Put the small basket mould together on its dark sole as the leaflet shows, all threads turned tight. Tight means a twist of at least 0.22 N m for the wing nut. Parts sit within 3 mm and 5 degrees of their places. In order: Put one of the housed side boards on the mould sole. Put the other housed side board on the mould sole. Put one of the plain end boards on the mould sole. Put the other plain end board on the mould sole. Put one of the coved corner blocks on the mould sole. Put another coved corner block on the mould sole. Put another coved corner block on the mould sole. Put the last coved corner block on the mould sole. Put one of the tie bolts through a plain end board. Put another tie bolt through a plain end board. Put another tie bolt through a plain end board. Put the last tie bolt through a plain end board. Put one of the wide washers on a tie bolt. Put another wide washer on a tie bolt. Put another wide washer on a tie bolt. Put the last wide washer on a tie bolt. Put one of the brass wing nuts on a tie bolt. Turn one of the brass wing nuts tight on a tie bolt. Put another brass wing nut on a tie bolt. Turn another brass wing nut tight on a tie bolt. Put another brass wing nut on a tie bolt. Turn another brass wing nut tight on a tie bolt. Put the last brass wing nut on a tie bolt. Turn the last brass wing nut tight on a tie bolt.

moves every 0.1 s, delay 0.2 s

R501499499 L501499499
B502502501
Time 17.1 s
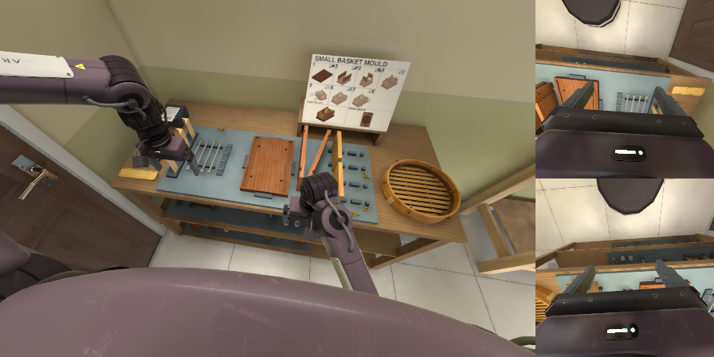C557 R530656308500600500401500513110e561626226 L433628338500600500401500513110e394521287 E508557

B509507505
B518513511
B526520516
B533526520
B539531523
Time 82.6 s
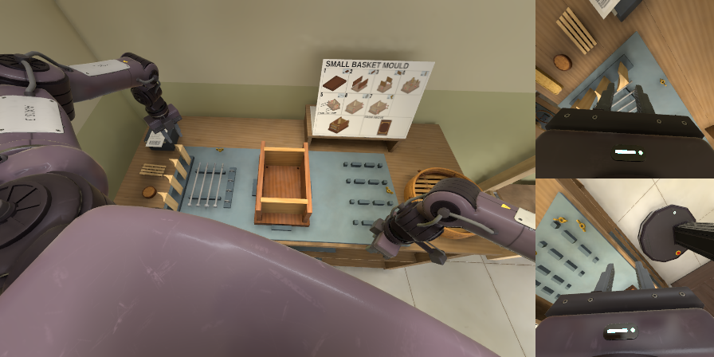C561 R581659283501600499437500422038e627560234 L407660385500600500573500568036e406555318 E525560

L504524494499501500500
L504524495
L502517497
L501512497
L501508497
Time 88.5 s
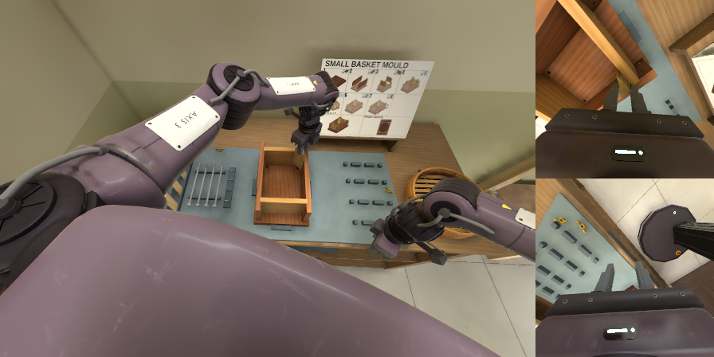C561 R580659282501600499437500422038e626560234 L535664372500600500573500569021e483564326 E525560

hold
L496499498
hold
L496498498
hold
L497499498
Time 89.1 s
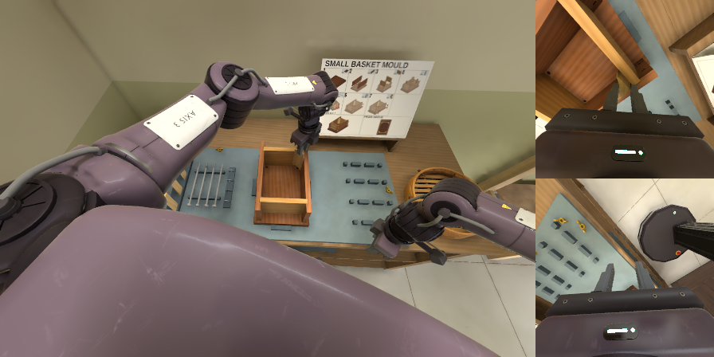C561 R580659282501600499437500422038e626560234 L534664372501600500573499569021e482564327 E525560

hold
L498501498
L498504499
L498507499
L498507499
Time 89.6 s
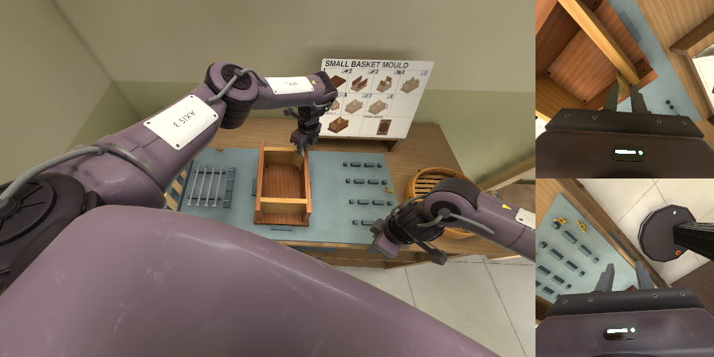C561 R581659282501600499437500422038e626560234 L534665372501600500573499569021e483564326 E525560

L498504499
L497501498
L497500498501500499500
hold
L497498499
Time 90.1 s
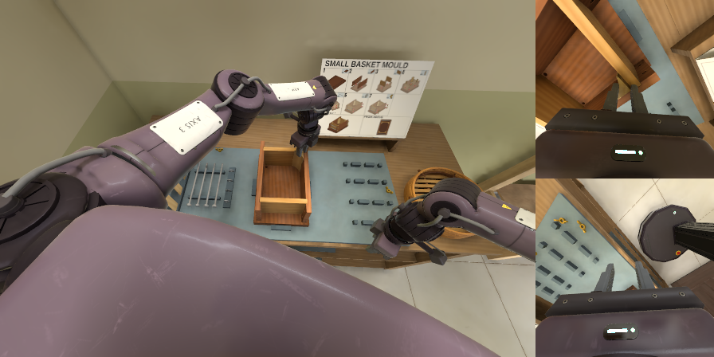C561 R580659282501600499437500422038e626560234 L534667373501600501573499568021e483566326 E525560

hold
hold
L498499498501500500510
L498499499500500500507
L498499499500500500500
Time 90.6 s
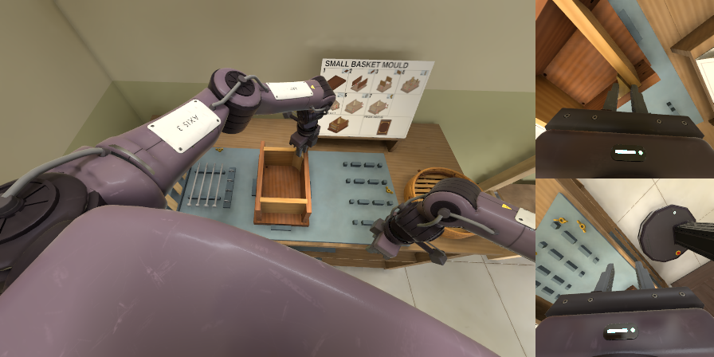C561 R580659282501600499437500422038e626560234 L534667373501600501573499569021e483566326 E525560

hold
hold
hold
hold
hold
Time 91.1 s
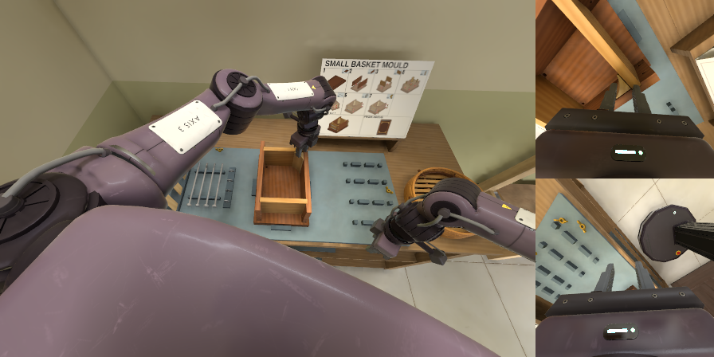C561 R580659282501600499437500422038e626560234 L534667373501600501573499568028e484566325 E525560

L497493498
L495486498
L484474497
L470466497
L454474497
L442489497499500500503
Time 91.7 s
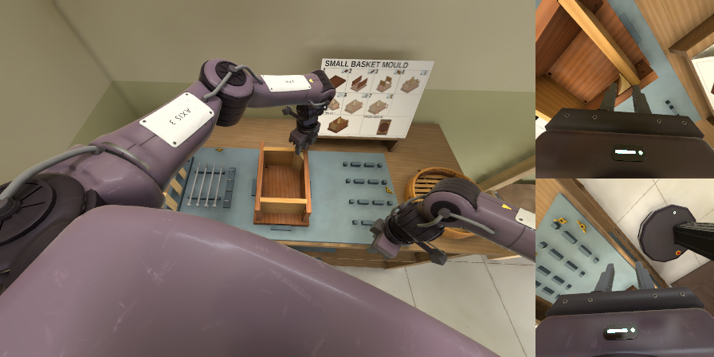C561 R580659282500600499437500422038e626560234 L530659372501600501573499569028e471559331 E525560

L438498497
L439500497e448493500
L439500496e451492497
L440499496
L440499496
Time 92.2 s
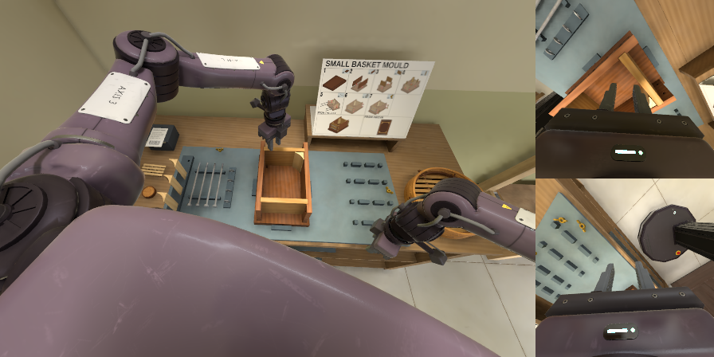C561 R581659282501600499437500422038e627560234 L500655371501600500573499569031e440553333 E525560

L440499496500501501503
L439500497
L439500497
L440499497
L441499496e468496479
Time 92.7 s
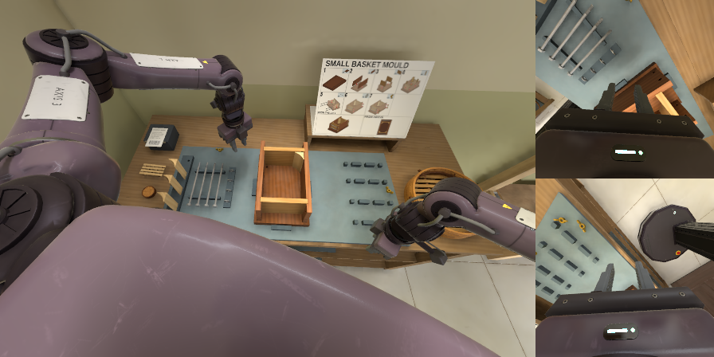C561 R581659282501600499437500422038e627560234 L467655369500600501573499568034e414551324 E525560

L441499496e472495478
L441500497500500500503
L441503497
L441506496
L444508496
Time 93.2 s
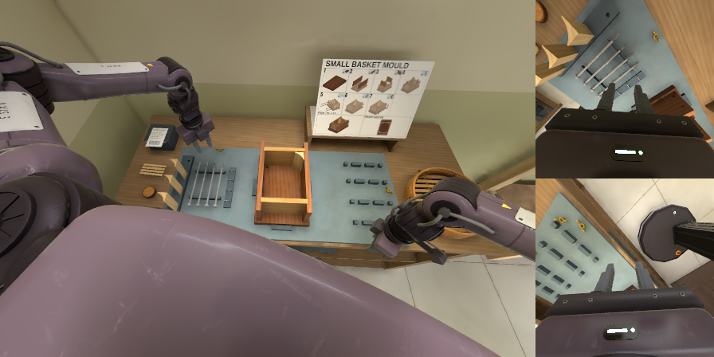C561 R581659283501600499437500422038e627560234 L434655368501600500573499568034e398551311 E525560

L450509497500500501503
L463507498
L475504498
L486502498
L493500498
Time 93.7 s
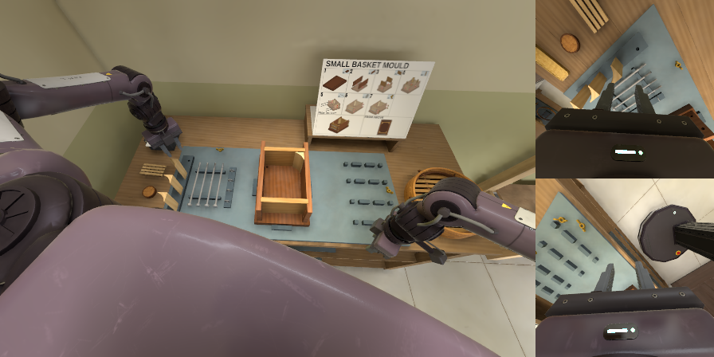C561 R581659283501600499437500422038e627560234 L409660367500600500574500568037e393552304 E525560

L497499498
hold
L500499499
hold
hold
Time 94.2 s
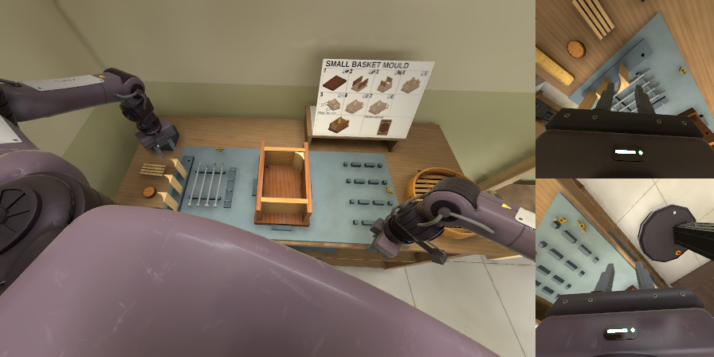C561 R581659283501600499437500422038e627560234 L405660367500600500573500568037e392552304 E525560

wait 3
L502499498
L503499498
hold
hold
L504511496
L507523494500499500500
